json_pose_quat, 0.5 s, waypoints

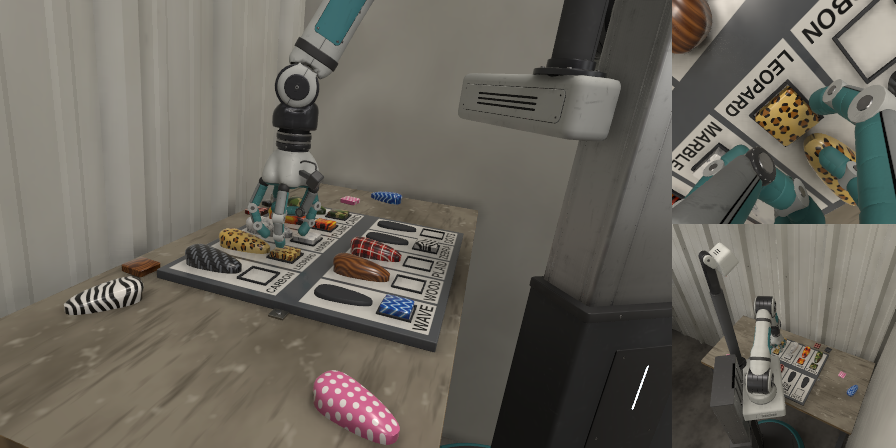R 165 517 64, 0 1 -100, 67 74 0, 57, tips 0 28 101, 42 -13 148, 22 31 147, -25 35 147, -34 -12 147. Base. Camera -587 659 330, 91 -28 -31, -26 -96 9
{"arm": {"position": [0.165, 0.517, 0.064], "rotation": [0.002, -0.361, -0.933, -0.002], "gripper": 0.057, "thumb": [0.000, 0.028, 0.101], "index": [0.042, -0.013, 0.148], "middle": [0.022, 0.031, 0.147], "ring": [-0.025, 0.035, 0.147], "little": [-0.034, -0.012, 0.147]}, "base": [0.000, 0.000, 0.000]}

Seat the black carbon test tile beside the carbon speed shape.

{"arm": {"position": [0.357, 0.498, 0.074], "thumb": [0.000, -0.037, 0.146], "index": [0.035, -0.011, 0.147], "middle": [0.022, 0.030, 0.147], "ring": [-0.022, 0.030, 0.146], "little": [-0.035, -0.012, 0.147]}}
